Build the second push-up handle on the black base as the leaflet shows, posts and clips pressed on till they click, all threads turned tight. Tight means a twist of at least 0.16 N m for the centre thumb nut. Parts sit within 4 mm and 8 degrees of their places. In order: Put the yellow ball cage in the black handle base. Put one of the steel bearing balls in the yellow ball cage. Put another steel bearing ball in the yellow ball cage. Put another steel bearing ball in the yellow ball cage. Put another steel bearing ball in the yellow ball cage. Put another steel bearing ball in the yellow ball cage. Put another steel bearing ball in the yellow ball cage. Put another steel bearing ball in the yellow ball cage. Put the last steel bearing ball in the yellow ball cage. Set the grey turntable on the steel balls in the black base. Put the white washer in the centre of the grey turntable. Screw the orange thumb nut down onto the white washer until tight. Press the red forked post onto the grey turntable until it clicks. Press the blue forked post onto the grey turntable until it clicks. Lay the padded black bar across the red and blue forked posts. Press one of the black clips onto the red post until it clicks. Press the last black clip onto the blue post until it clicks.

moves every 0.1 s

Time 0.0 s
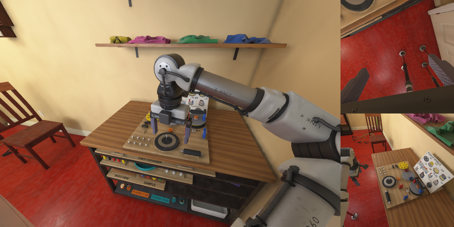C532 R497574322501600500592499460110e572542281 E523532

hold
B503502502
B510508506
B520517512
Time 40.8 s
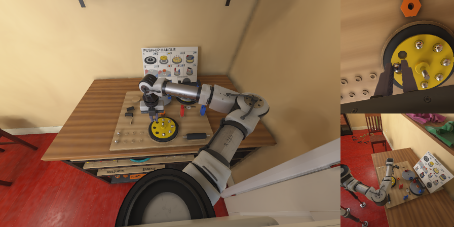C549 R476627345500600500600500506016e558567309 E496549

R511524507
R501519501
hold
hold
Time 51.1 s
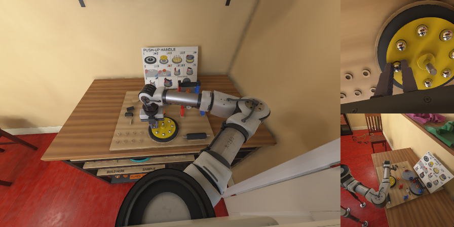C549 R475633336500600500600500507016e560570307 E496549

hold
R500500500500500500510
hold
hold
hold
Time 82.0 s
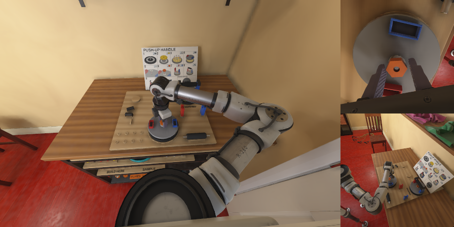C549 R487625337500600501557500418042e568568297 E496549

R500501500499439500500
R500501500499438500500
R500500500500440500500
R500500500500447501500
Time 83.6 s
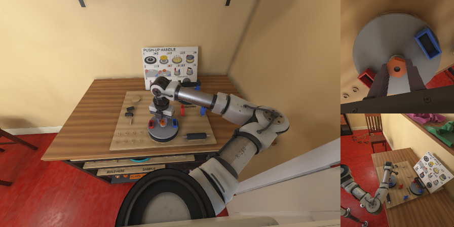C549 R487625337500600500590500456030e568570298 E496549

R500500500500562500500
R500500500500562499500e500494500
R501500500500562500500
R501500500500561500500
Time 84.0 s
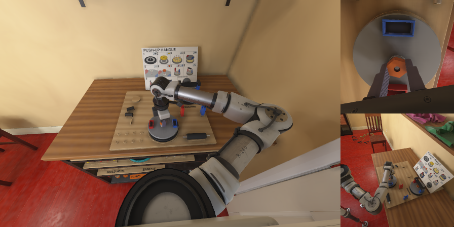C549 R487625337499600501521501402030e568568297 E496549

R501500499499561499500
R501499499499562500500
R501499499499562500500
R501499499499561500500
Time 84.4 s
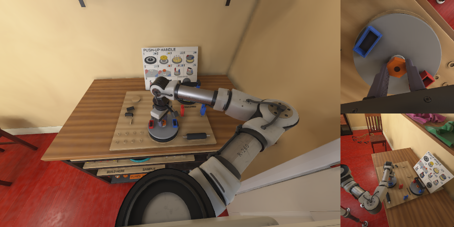C549 R487625338500600501437500423030e567563297 E496549

R501499499499561500500
R500499499499562500500
R500499498499562500500e499489498
R500499498500562500500
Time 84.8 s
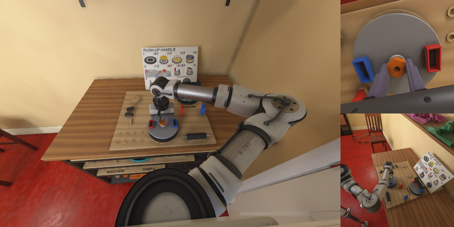C549 R487625338500600500400500501030e566557296 E496549

R500499498500561500500
R500499499500561501500
R499499499500562501500
R499499499500562501500e497487497
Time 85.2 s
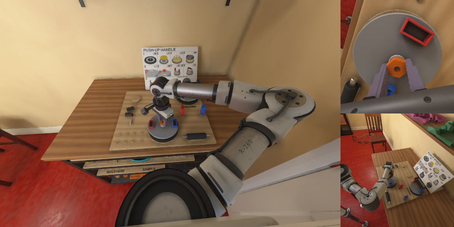C549 R487625338500600500439500579030e565551295 E496549

R499499499500560501500
R499499500500553501500
R499499500500543501500
R498499500501525501500
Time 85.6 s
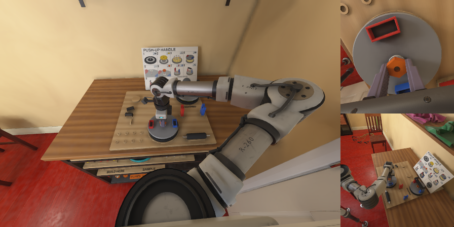C549 R487625337500600500511500599030e563545294 E496549

R498499500501509501500
hold
hold
R500500500500500500500
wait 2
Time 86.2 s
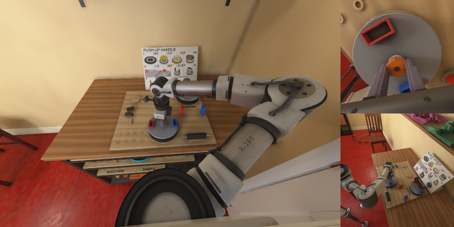C549 R487625337500600500520500598030e563544294 E496549

hold
R499500500500500500512
hold
hold
R500500500
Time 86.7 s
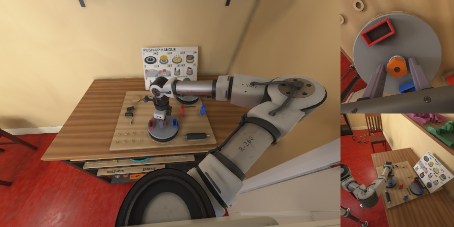C549 R487625337500600500520500598042e563544294 E496549

R500500500500490500500
R500499500500467501500
R499499500500448501500
R500499500501440500500
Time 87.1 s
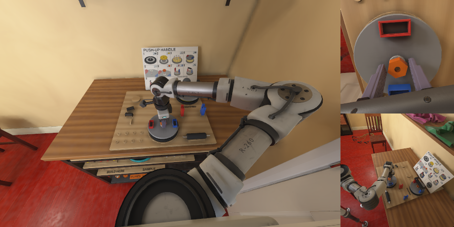C549 R487625337500600500467500595042e564547295 E496549

R500500500501438500500
R500500500500438500500
R500501500500439500500e504518503
R500501500500439500500
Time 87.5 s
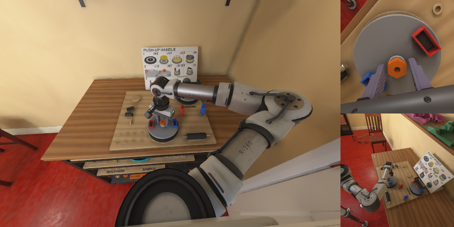C549 R487625337500600500406500533042e566554296 E496549

R500500500500438500500
R500500500500438500500
R500500500501439500500
R500500500501439500500
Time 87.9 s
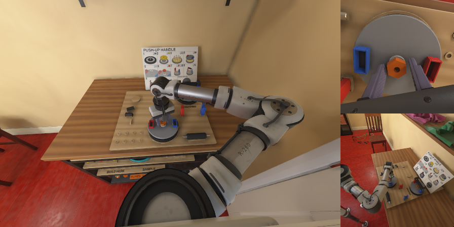C549 R487625337500600500415500447042e567560296 E496549

R500500500500438500500
R500500500500438500500
R500500500500439500500
R500500499500439500500e501515502
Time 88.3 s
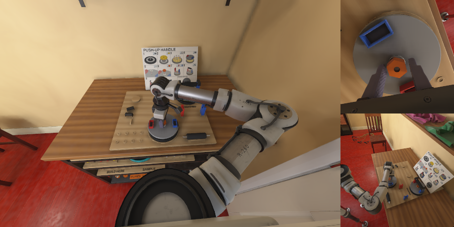C549 R487625337500600500488500401042e568564297 E496549

R500500500500438500500
R500501500500438500500
R500501500500439500500
R499500500500439500500
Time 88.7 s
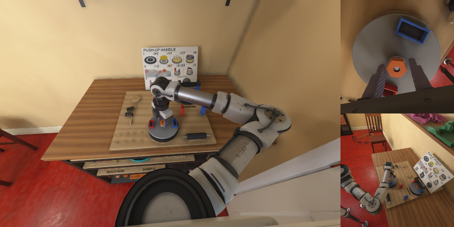C549 R487625337500600500570500429042e568569298 E496549

R500500500500438500500
R500500500500438500500
R500500500500442500500
R500500500500450500500
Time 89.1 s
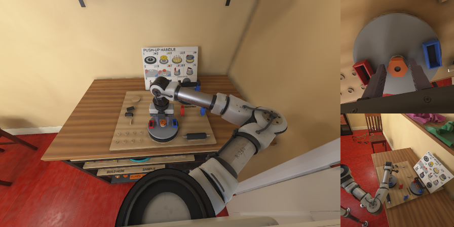C549 R487625337500600500600500507042e568572298 E496549

R500500500500462500460
R500500500500480500460
R500500500500494500460
hold
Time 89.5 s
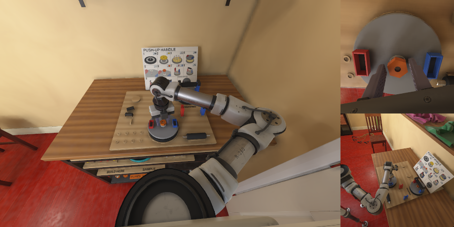C549 R487625337500600500594500533037e568573298 E496549

hold
R499500499500500500469
hold
hold
R500500499500509500500
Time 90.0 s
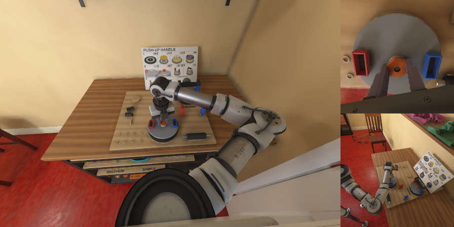C549 R487625337500600500595500533030e568573298 E496549

R500500499500532500500
R500500500500552500500
R500500500500561500500e501497499
R500500500500562500500
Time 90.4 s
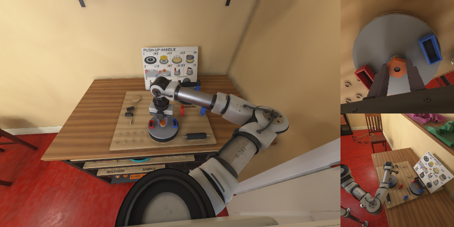C549 R487625337500600500595500470030e568571298 E496549

R500500500500562500500
R500500500500562500500
R500500500500562500500
R500500499500561500500
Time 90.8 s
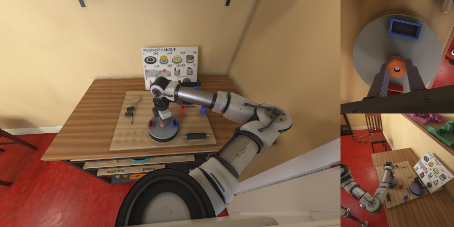C549 R487625337500600500536500407030e568568297 E496549

R500500499500561500500
R500500499500562500500
R500500499500562500500
R500500499499561500500
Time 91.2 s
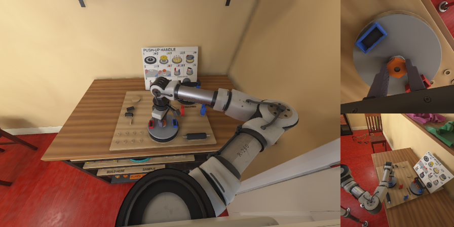C549 R487625337500600500449500414030e567563297 E496549

R500500499499561500500e499491499
R500500499500562500500
R500500499500562500500
R500500499499561500500
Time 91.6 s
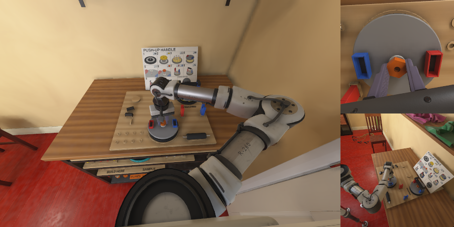C549 R487626338500600500401500486030e567558296 E496549

R500499499500561500500
R500499499500562500500e497488498
R499499499500562500500
R499499499500562500500
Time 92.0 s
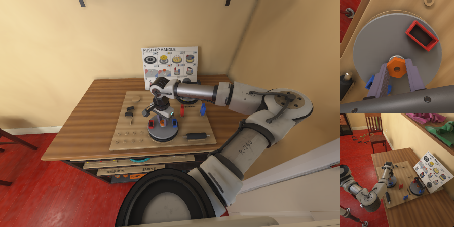C549 R487625337500600500427500568030e565552295 E496549

R499499500500561501500
R499499500500558500500
R499499500500551500500e496488499
R499499500500538501500
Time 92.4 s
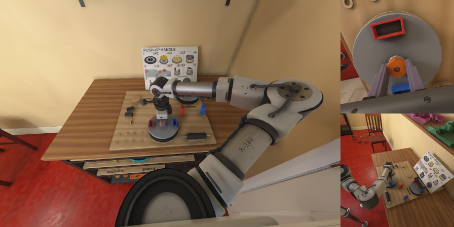C549 R487626337500600500501500600030e563546295 E496549

R499499500500520501500
hold
hold
R499499500500500500512
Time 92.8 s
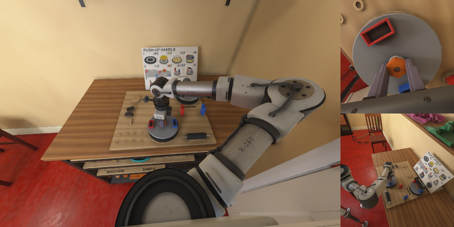C549 R487626337500600500519500598030e563545294 E496549

hold
hold
hold
hold
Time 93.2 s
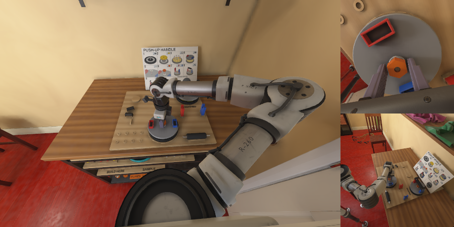C549 R487625337500600500519500598042e563545295 E496549

hold
R500500500500498500500
R500500500500480500500
R500500500500456500500
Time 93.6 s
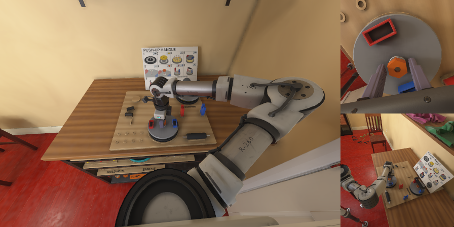C549 R487625337500600500508500600042e563546295 E496549

R501500500500442500500
R500501500500439500500
R500501500500439500500
R500500500500438500500
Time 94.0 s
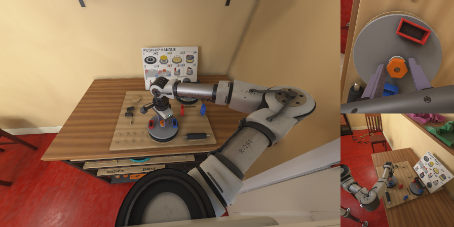C549 R487625337500600500430500571042e565552296 E496549

R500500500500438500500e504517502
R500500500500439500500
R500500500500439500500
R500500500500439500500
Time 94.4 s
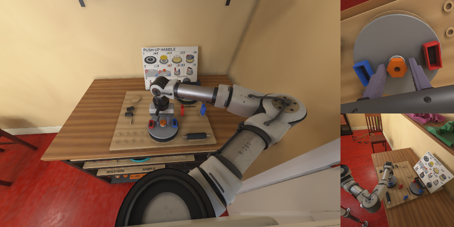C549 R487625337500600500401500489042e567558296 E496549

R500501499500438500500
R500500500500438500500
R500500500500439500500
R500500500500439500500
